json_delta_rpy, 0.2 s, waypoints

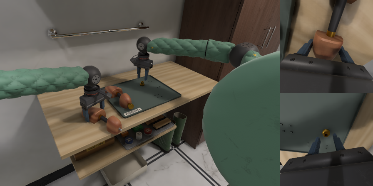R 936 -228 65, 1 -1 -100, 84 54 0, 42. L 735 118 14, 1 0 -100, -48 88 -1, 83. Base. Camera 58 206 546, 77 -37 -52, -41 -91 4

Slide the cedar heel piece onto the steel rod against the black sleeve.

{"right": {"position": {"x": -0.1, "y": 0.3, "z": -12.7}, "rotation": {"roll": 0.0, "pitch": 0.0, "yaw": 0.2}}, "left": {"position": {"x": 0.6, "y": 0.7, "z": -1.4}, "rotation": {"roll": 0.0, "pitch": 0.1, "yaw": 0.0}, "grip": 0.67}, "base": {"forward": 0.1, "left": 0.1, "turn_left": 0.0}}
